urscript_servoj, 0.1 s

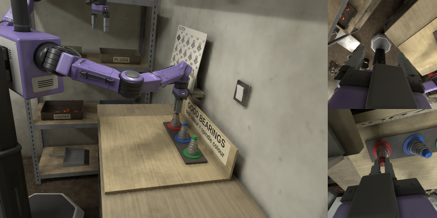R joints 65 64 120 70 -65 -114 76, 548 -509 988, 0 0 -100, -59 -81 0, 17. L joints 150 6 48 69 12 -115 79, 492 51 1316, 0 0 -100, 0 -100 0, 94. Torso joints 819. Base. Camera -412 -1122 1481, 74 54 -40, 62 -78 11
servoj([1.1360, 1.1187, 2.0964, 1.2189, -1.1321, -1.9906, 1.3275]) # right
rq_move(209) # right
servoj([2.6240, 0.1109, 0.8342, 1.2049, 0.2169, -2.0041, 1.3703]) # left
rq_move(0) # left
set_torso([0.819])
set_base([0.000, 0.000, 0.0000])

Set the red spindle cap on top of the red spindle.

servoj([1.1231, 1.1181, 2.0893, 1.2161, -1.1455, -1.9616, 1.3116]) # right
rq_move(234) # right
servoj([2.6223, 0.1090, 0.8342, 1.2019, 0.2177, -2.0052, 1.3706]) # left
set_base([0.000, 0.000, -0.0001])
